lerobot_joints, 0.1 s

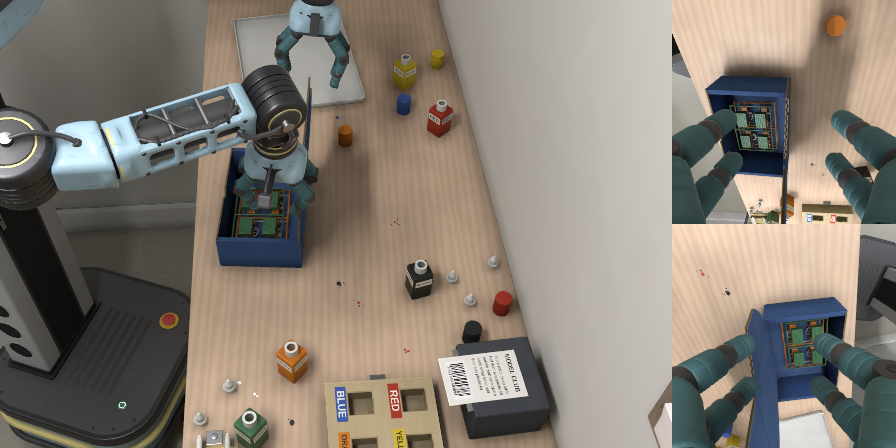R joints 71 17 -75 64 81 -88 -147, 545 -61 1046, -10 16 -98, -98 -20 7, 41, tips 18 -28 131, 19 29 132, -19 28 131, -19 -28 131. L joints 40 38 -35 93 63 -102 -131, 497 222 1044, -4 -19 -98, 96 27 -9, 67, tips 19 42 131, 19 -42 131, -19 -41 131, -19 41 132. Torso joints 864. Base. Camera 869 -771 1903, -20 61 -77, 95 31 0
{"right_j1.pos": 71.3, "right_j2.pos": 17.3, "right_j3.pos": -74.9, "right_j4.pos": 64.3, "right_j5.pos": 80.6, "right_j6.pos": -87.8, "right_j7.pos": -147.1, "right_grip.pos": 36, "right_thumb_x.pos": 18.4, "right_thumb_y.pos": -28.0, "right_thumb_z.pos": 130.8, "right_index_x.pos": 18.6, "right_index_y.pos": 28.9, "right_index_z.pos": 131.6, "right_middle_x.pos": -18.6, "right_middle_y.pos": 28.2, "right_middle_z.pos": 131.0, "right_ring_x.pos": -18.6, "right_ring_y.pos": -27.9, "right_ring_z.pos": 131.0, "left_j1.pos": 39.7, "left_j2.pos": 38.1, "left_j3.pos": -34.9, "left_j4.pos": 92.6, "left_j5.pos": 62.6, "left_j6.pos": -102.2, "left_j7.pos": -131.2, "left_grip.pos": 60, "left_thumb_x.pos": 18.6, "left_thumb_y.pos": 41.5, "left_thumb_z.pos": 131.3, "left_index_x.pos": 18.6, "left_index_y.pos": -41.5, "left_index_z.pos": 130.9, "left_middle_x.pos": -18.6, "left_middle_y.pos": -40.8, "left_middle_z.pos": 131.3, "left_ring_x.pos": -18.6, "left_ring_y.pos": 41.4, "left_ring_z.pos": 131.6, "t1.pos": 864.0, "forward.pos": 0.0, "left.pos": 0.0, "turn_left.pos": 0.0}

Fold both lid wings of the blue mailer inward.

{"right_j1.pos": 74.1, "right_j2.pos": 7.0, "right_j3.pos": -75.1, "right_j4.pos": 45.6, "right_j5.pos": 80.8, "right_j6.pos": -88.0, "right_j7.pos": -159.0, "right_grip.pos": 37, "right_thumb_x.pos": 18.4, "right_thumb_y.pos": -28.2, "right_thumb_z.pos": 130.8, "right_index_x.pos": 18.6, "right_index_y.pos": 28.6, "right_index_z.pos": 131.5, "right_middle_x.pos": -18.6, "right_middle_y.pos": 27.9, "right_middle_z.pos": 131.0, "right_ring_x.pos": -18.6, "right_ring_y.pos": -27.5, "right_ring_z.pos": 131.0, "left_j1.pos": 40.3, "left_j2.pos": 37.9, "left_j3.pos": -35.1, "left_j4.pos": 91.7, "left_j5.pos": 62.1, "left_j6.pos": -101.8, "left_j7.pos": -131.7, "left_grip.pos": 60, "left_thumb_x.pos": 18.6, "left_thumb_y.pos": 41.3, "left_thumb_z.pos": 131.3, "left_index_x.pos": 18.6, "left_index_y.pos": -41.7, "left_index_z.pos": 130.9, "left_middle_x.pos": -18.6, "left_middle_y.pos": -40.9, "left_middle_z.pos": 131.3, "left_ring_x.pos": -18.6, "left_ring_y.pos": 42.1, "left_ring_z.pos": 131.6, "t1.pos": 864.0, "forward.pos": -0.1, "left.pos": -0.2, "turn_left.pos": 0.0}
